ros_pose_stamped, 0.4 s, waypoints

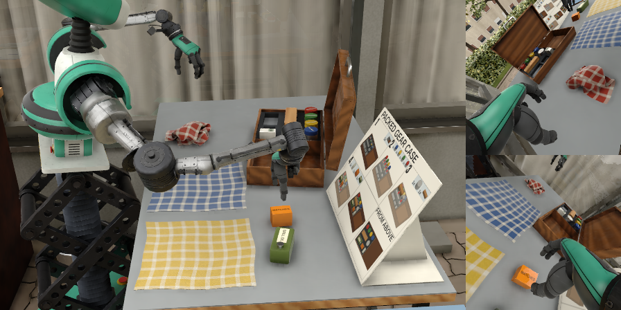R 476 -465 925, 1 1 -100, 23 97 1, 60, tips 15 9 125, 24 84 126, 7 84 125, -10 40 66, -22 39 59. L 439 313 1000, 0 -1 -100, -63 77 0, 70, tips 15 -4 124, 24 -89 126, 7 -89 125, -10 -40 66, -22 -39 59. Base. Camera -50 -1663 1702, 28 84 -46, 94 -33 -3
right_pose: {position: {x: 0.4758, y: -0.4648, z: 0.9247}, orientation: {x: 0.116, y: 0.993, z: 0.005, w: 0.006}}
right_gripper: {position: 0.0597}
right_thumb: {thumb_x: 0.0147, thumb_y: 0.0093, thumb_z: 0.1246}
right_index: {index_x: 0.0236, index_y: 0.0840, index_z: 0.1257}
right_middle: {middle_x: 0.0067, middle_y: 0.0840, middle_z: 0.1254}
right_ring: {ring_x: -0.0096, ring_y: 0.0403, ring_z: 0.0659}
right_little: {little_x: -0.0217, little_y: 0.0389, little_z: 0.0593}
left_pose: {position: {x: 0.4387, y: 0.3134, z: 0.9998}, orientation: {x: 0.336, y: -0.942, z: 0.002, w: 0.003}}
left_gripper: {position: 0.0697}
left_thumb: {thumb_x: 0.0151, thumb_y: -0.0043, thumb_z: 0.1243}
left_index: {index_x: 0.0241, index_y: -0.0893, index_z: 0.1256}
left_middle: {middle_x: 0.0068, middle_y: -0.0887, middle_z: 0.1252}
left_ring: {ring_x: -0.0101, ring_y: -0.0402, ring_z: 0.0658}
left_little: {little_x: -0.0217, little_y: -0.0393, little_z: 0.0594}
base: {forward: 0.0000, left: 0.0000, turn_left: 0.000}

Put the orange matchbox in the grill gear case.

right_pose: {position: {x: 0.4735, y: -0.4719, z: 0.8971}, orientation: {x: 0.116, y: 0.993, z: 0.000, w: 0.005}}
right_gripper: {position: 0.0598}
right_thumb: {thumb_x: 0.0148, thumb_y: 0.0097, thumb_z: 0.1245}
right_index: {index_x: 0.0236, index_y: 0.0836, index_z: 0.1257}
right_middle: {middle_x: 0.0067, middle_y: 0.0837, middle_z: 0.1254}
right_ring: {ring_x: -0.0096, ring_y: 0.0401, ring_z: 0.0654}
right_little: {little_x: -0.0215, little_y: 0.0389, little_z: 0.0593}
left_pose: {position: {x: 0.4388, y: 0.3135, z: 0.9997}, orientation: {x: 0.336, y: -0.942, z: 0.001, w: 0.003}}
left_gripper: {position: 0.0701}
left_thumb: {thumb_x: 0.0151, thumb_y: -0.0039, thumb_z: 0.1243}
left_index: {index_x: 0.0241, index_y: -0.0895, index_z: 0.1256}
left_middle: {middle_x: 0.0068, middle_y: -0.0885, middle_z: 0.1253}
left_little: {little_x: -0.0215, little_y: -0.0393, little_z: 0.0594}
